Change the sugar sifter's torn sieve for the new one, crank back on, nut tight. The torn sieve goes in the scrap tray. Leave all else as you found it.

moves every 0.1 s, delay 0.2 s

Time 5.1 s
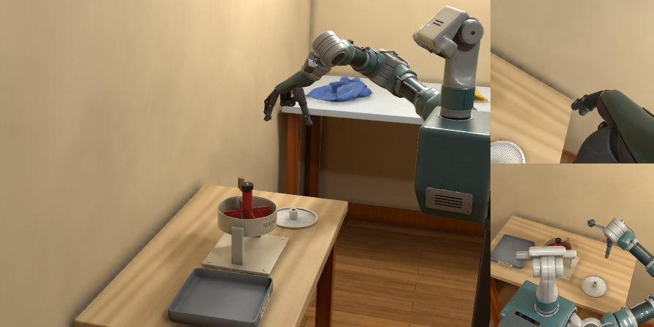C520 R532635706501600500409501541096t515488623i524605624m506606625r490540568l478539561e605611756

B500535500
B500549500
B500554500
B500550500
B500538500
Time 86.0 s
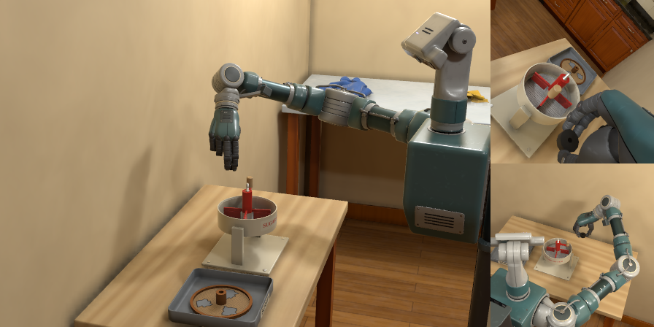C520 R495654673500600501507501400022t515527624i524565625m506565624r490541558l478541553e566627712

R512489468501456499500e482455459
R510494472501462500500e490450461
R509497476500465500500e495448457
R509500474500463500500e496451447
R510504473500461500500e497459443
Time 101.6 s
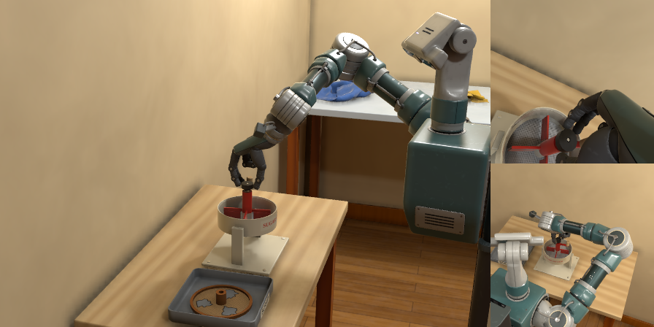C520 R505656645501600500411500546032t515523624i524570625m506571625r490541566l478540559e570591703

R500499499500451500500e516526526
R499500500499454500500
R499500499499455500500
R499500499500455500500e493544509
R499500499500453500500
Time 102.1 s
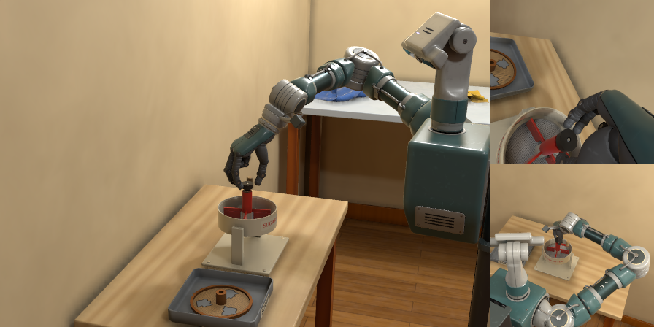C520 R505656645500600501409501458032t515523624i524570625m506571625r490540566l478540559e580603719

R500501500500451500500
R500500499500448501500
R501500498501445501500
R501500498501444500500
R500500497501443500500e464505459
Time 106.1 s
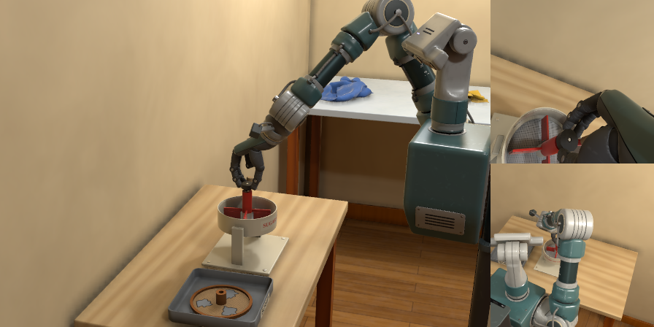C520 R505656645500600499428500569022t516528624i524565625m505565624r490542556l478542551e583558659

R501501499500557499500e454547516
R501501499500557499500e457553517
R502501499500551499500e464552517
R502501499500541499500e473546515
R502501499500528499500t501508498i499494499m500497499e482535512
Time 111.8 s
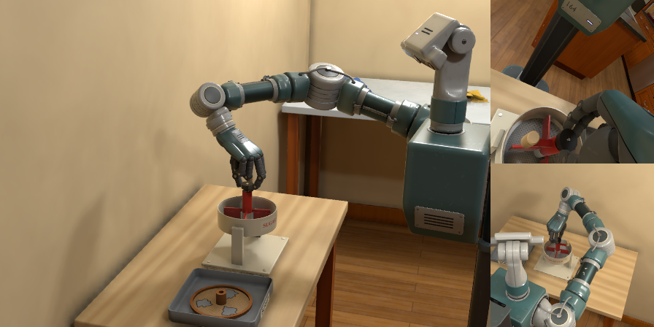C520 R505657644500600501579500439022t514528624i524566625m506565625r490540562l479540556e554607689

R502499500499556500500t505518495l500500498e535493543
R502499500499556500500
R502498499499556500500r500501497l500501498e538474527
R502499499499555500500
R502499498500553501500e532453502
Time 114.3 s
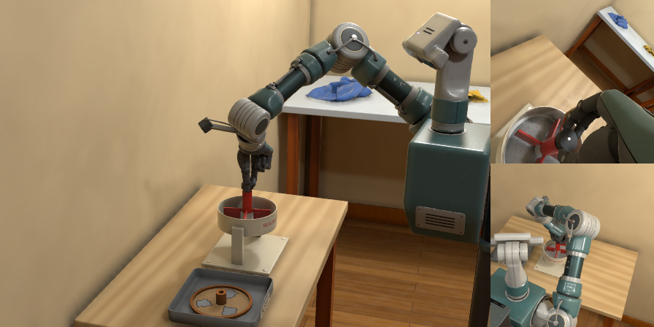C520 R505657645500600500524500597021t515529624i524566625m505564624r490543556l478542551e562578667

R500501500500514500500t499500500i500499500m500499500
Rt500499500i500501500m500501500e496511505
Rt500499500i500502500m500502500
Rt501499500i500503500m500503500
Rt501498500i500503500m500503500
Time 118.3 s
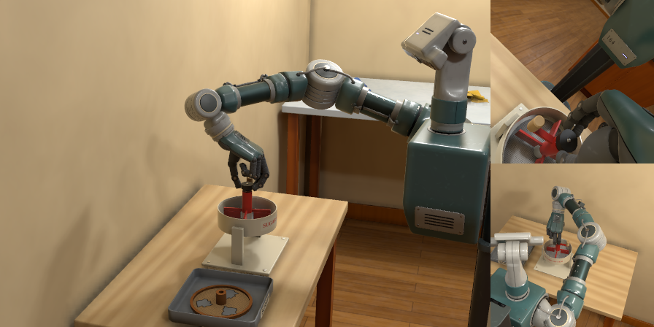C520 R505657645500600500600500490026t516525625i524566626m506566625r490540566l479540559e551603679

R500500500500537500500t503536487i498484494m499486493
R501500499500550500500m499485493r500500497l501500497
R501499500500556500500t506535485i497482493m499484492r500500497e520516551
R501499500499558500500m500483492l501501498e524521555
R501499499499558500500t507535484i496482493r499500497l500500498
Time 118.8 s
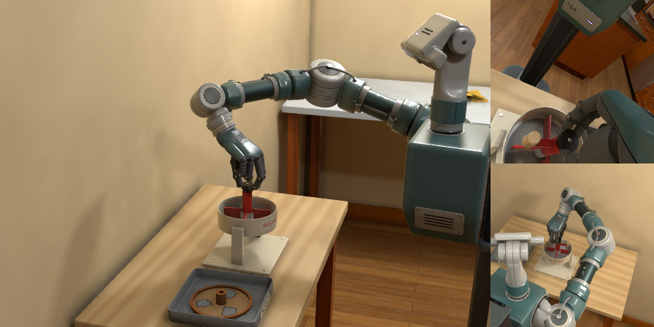C520 R505657645500600501579500439020t513529624i525564625m505564624r491540563l479540557e554605688

R501498499499558501500l500500498
R501498499499558501500t507535484r500500497l500500498e539482536
R501498499499558500500
R501498498499555500500i497481493r500501498l500501498e535460512
R501499498500552501500
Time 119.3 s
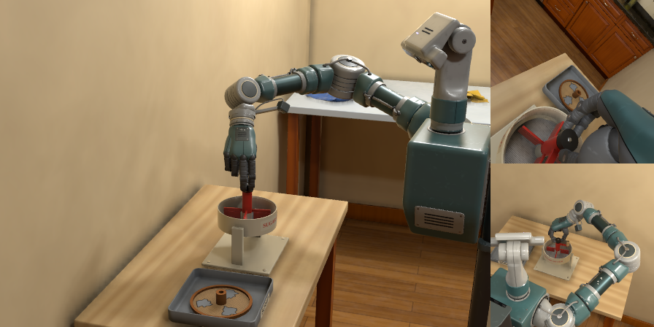C520 R505657645500600500489500401020t514529624i524565625m506564625r490540559l479540554e570606712

R501499497500550501500t507534485m499484493r500501498l500501498e525438478
R501499497500547500500
R501499496500544500500e515424431
R501500497501540500500t507533486m501484493r499502499
R501500498501537500500
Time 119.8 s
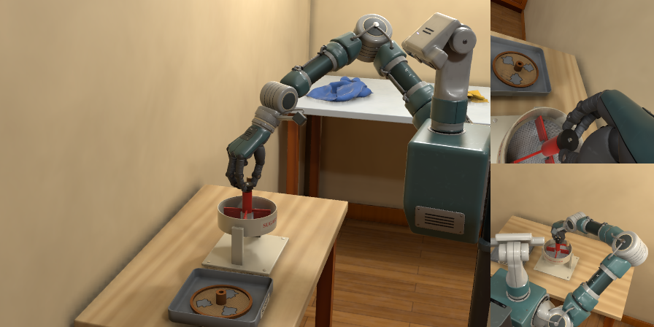C520 R505657645501600499416500446020t514529624i524565625m504564624r490541556l478541551e584580707

R501500498501535500500e507467420
R501500498501538500500e503483435
R501501498501544500500e498493450
R501501498501550500500t508532486i497482493m499484493e490502467
R501501498501555500500e479511486
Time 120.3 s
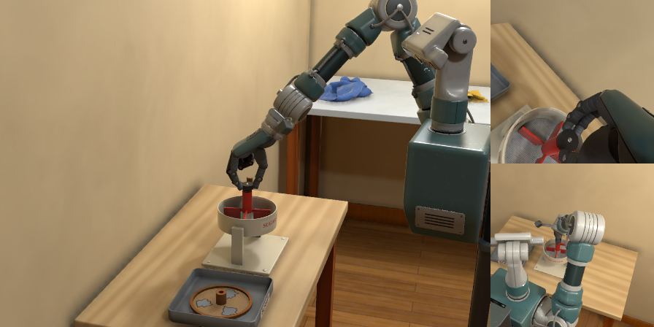C520 R505657645500600499401501511020t514529624i524565625m506564625r490543556l478541551e589556668

R501501498501554499500e470518499
R500501498501546499500e468521506
R500500498501537499500e470522510
R500500498501532499500t506533485i496481493e471523512
R500500498500531499500e472525512
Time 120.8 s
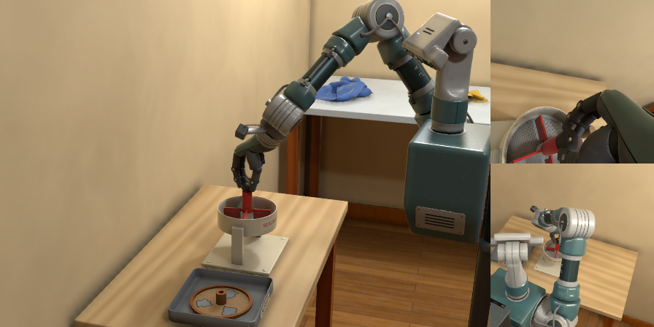C520 R505657645500600499445500583020t516529624i525565625m505563624r490543556l478541551e580561661

R501500498500529500500e475525511
R501500499501526500500e477525510
R501500499501524499500t509534485e479525509
R501500499500523499500e480525509
R502500499500521499500e483523507
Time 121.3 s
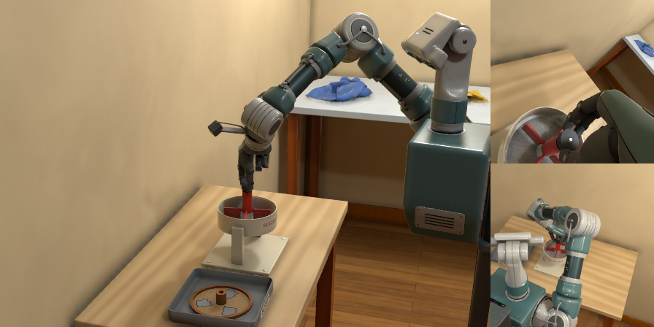C520 R505657645499600500492500600020t513529624i524565625m505564625r490543556l478541551e567572666

R502500499500520500500e485521506
R502500499500518500500e487520505
R502500499500515500500t513533485m500483492e490517505
hold
hold
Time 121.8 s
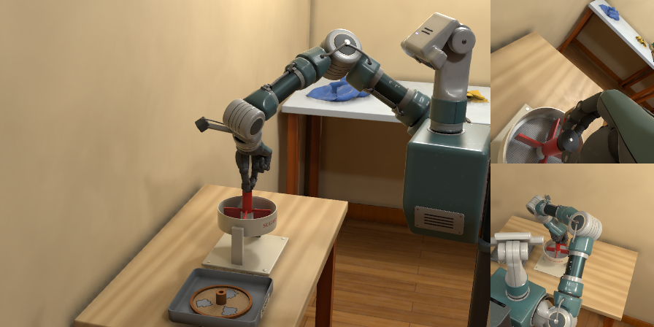C520 R505657645500600500526500597020t510530623i524564625m505565625r490543556l478541551e559583670

Rt515530488i496484494m500484493
Rt507514497i498492498m500493498
Rt499500500i500499500m500501500
Rt499499500i501500500
Rt499499499i500501499m500503500
Rt500499499i500501499m500503500
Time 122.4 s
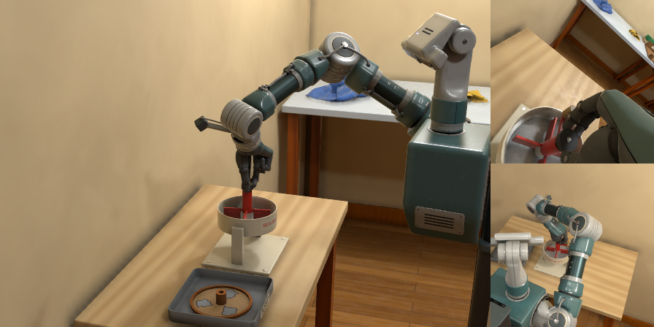C520 R505657645500600500529500596020t511529624i524565625m505564625r490543556l478541551e558585670

Rt500497499i499503499m500505500
Rt503494500i499505500r500498504l500500503
Rt504496501m501502500r500499504l500499503
Rt504498502i499502501r500498507l501498506
R501499500t503498501i500502500m501503500l500499503e497506505
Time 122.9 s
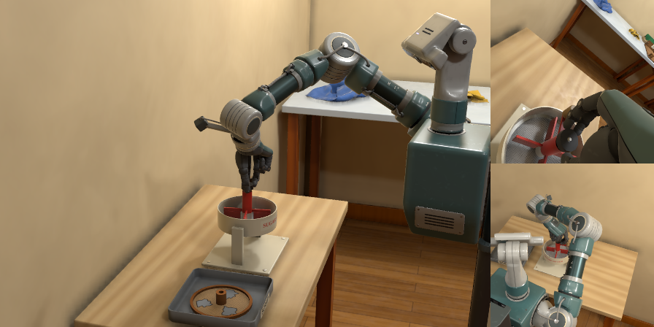C520 R505657645500600500530500595030t510525623i524569625m505570625r490542556l478541551e558585670

R501491500t502492500i500507500m500508500r500500504l500500503e497507508
R501481500t501487500i500513500m500513500r500500502l500500502e499505510
R508470500500490500500m500511500r500500502e507496516
R517464500500475500500r500500502e522477518
R527461501500460500500r500500502l501500501e537464525
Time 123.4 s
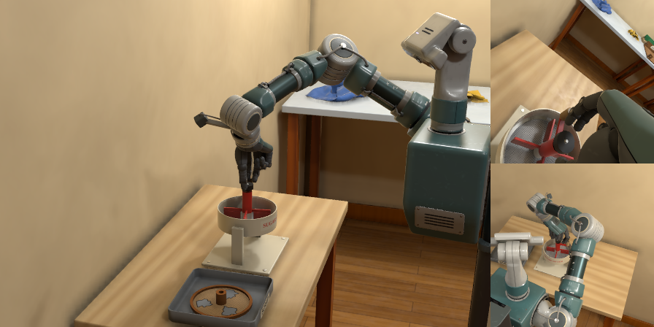C520 R505654645500600500530500595047t515516624i524578625m506578625r490541564l478540557e558586673

R534463501500451501500e545466536
R536468502500446500500e546479547
R535471503501446500500l500499501e545491552
R529477502501454500500e538500546
R522484501501466500500
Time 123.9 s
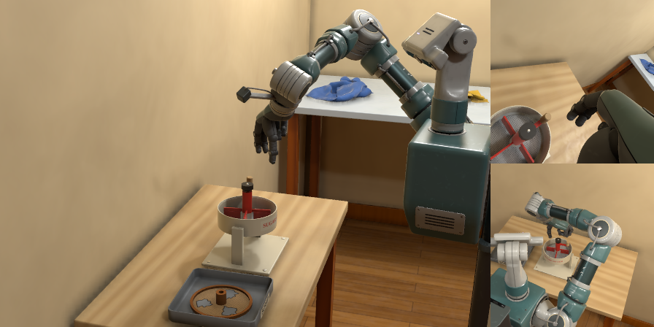C520 R518636646500600500462500593060t514509624i524584625m506584625r490541566l479540559e575573689

R512492499500480500500
R505497498
hold
hold
hold
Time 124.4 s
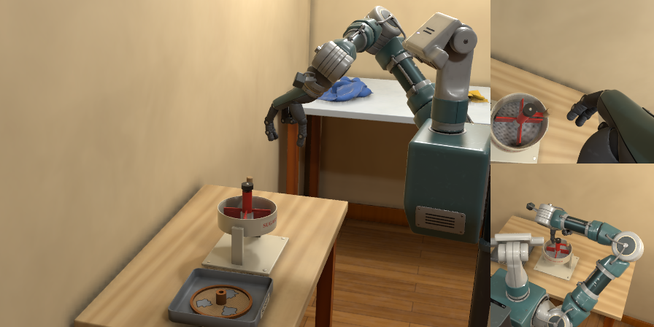C520 R527628647499600500421500561060t514509624i524584625m506584625r490541566l478539560e588574704

hold
hold
hold
hold
hold
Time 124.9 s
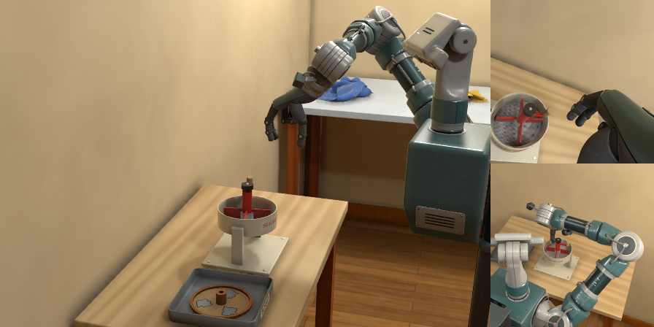C520 R527629647500600500421500561060t514509624i524584625m506584625r490541566l478539560e588574704

hold
hold
hold
hold
hold
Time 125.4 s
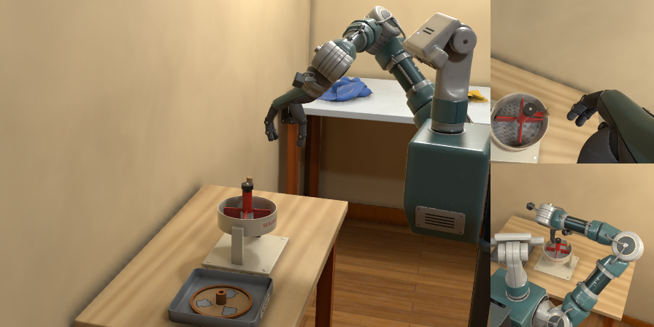C520 R527629647500600500421500561060t514509624i524584625m506584625r490541566l478539560e588574704

done
